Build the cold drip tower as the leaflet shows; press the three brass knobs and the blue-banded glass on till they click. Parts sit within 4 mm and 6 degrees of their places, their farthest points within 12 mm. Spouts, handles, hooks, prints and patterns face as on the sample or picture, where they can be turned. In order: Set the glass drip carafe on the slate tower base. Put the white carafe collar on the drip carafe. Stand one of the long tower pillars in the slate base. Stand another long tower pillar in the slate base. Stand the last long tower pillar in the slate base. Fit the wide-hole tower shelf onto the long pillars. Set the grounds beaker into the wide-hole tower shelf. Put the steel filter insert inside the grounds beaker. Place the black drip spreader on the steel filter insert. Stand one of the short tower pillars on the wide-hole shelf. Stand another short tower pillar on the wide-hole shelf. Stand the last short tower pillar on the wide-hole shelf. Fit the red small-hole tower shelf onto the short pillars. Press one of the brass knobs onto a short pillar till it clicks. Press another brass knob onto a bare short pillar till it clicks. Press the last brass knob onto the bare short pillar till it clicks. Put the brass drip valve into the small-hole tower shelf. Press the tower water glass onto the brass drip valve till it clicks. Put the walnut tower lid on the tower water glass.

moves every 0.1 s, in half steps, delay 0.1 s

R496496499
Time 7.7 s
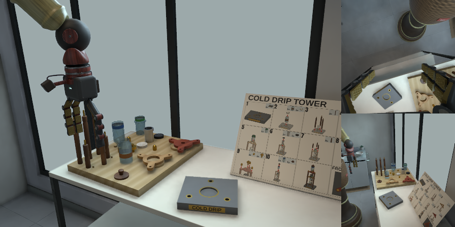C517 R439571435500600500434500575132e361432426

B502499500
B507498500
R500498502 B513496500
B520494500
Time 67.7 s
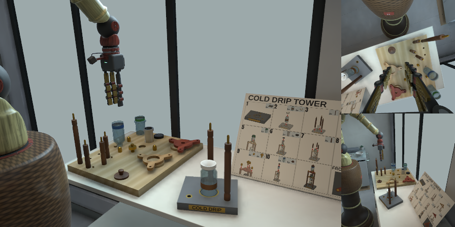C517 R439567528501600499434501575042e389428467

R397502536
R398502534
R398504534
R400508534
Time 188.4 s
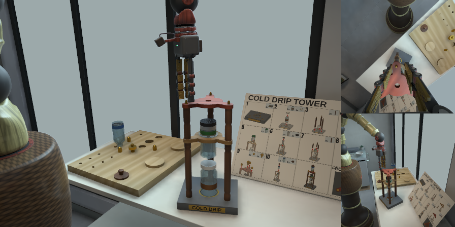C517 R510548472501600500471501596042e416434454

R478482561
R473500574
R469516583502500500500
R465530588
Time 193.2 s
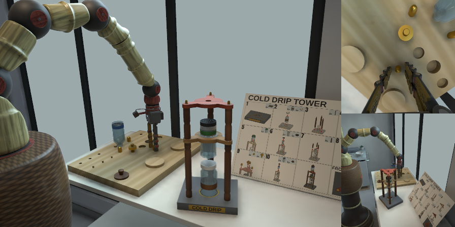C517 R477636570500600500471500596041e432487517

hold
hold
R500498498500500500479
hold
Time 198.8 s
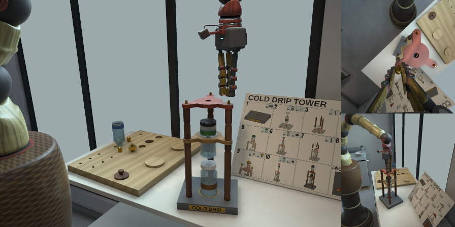C517 R541546461500600500471500596017e440447451

R496502499
R496510499
R496514499
R496514499
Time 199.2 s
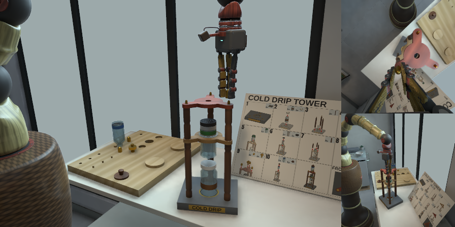C517 R541549461500600500471500596017e441447451

R496512501
R496512501
R496512501
R496514499
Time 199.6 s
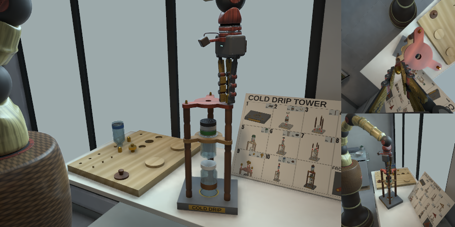C517 R541552461500600500471500596017e442448451

R496512499
R496518501
R496524501
R496528501
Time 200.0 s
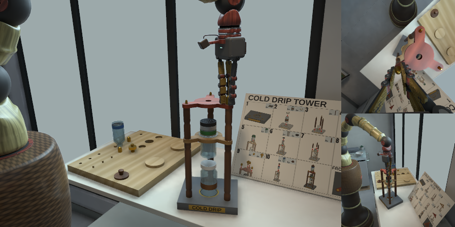C517 R541553461501600500471500596017e442449452

hold
R494524501
R494514501
R494502501
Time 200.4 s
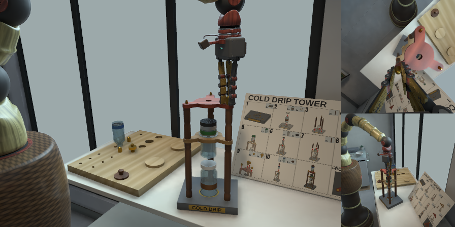C517 R542553461501600500470500596017e443449452

R494500499
hold
R492500500
hold
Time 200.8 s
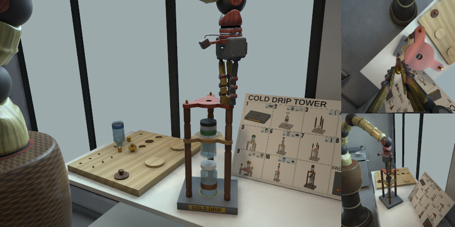C517 R542553461500600500470500596017e442449452

hold
hold
R494498501
R494498501500500500517
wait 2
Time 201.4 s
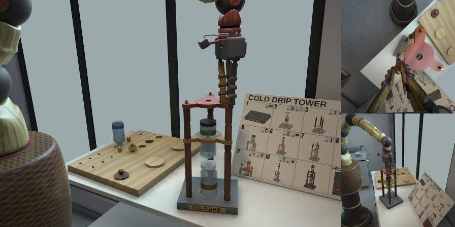C517 R541553461501600499471501596017e441448452

hold
hold
hold
hold
hold
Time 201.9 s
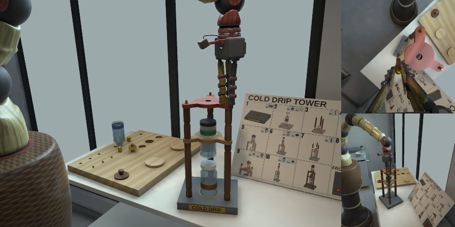C517 R541553461501600500470501596022e442448452

hold
R496498501
hold
R496494501
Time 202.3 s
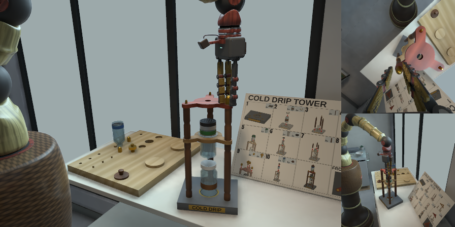C517 R541553461500600500470500596034e442448452

R496490501
R496478501
R496466501
R495458505
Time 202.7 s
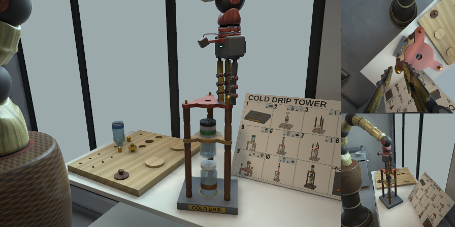C517 R541550461500600500470500596034e440447451

R491456512500500500506
R481462528
R473474545
R461490561
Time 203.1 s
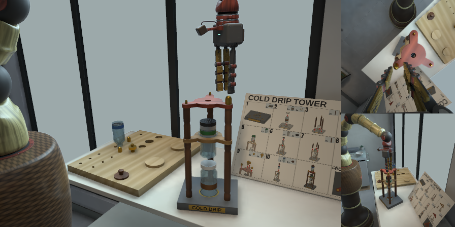C517 R539542465501600500471500596035e437444454

R454500576
R448510584500498502500
R446514590
R444522590502498500500
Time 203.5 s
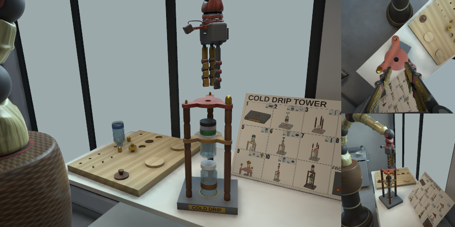C517 R529544482500600499470501595040e431441461

R443522587
R443524587502498500500
R443526587
R441530587
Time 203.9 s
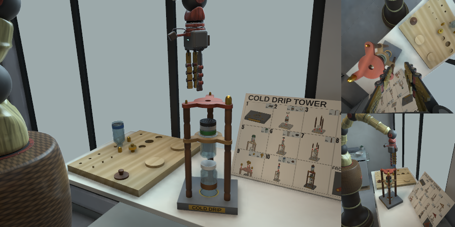C517 R518550502500600499469501595040e426441468

R441530585502498500500
R442532583
R442534583502498500500
R442536581
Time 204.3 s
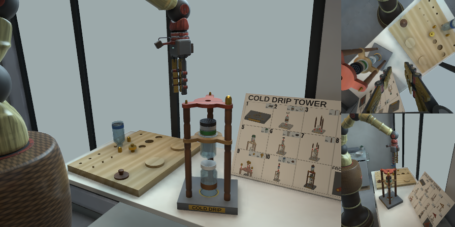C517 R505557521500600499468501595040e423442476

R442538581
R443542579502498500500
R443542577
R443544577502498500500
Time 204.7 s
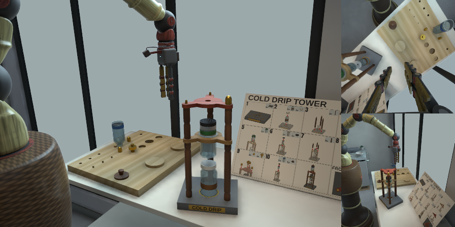C517 R493567540500600499467501594040e421445485

R442544575
R442546573
R443548571502498500500
R445550571
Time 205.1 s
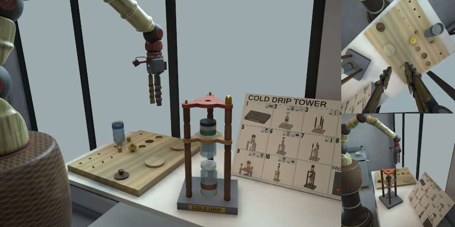C517 R481577557500600499466501594040e419451496

R443552569
R443552567502498500500
R444554565
R444558563
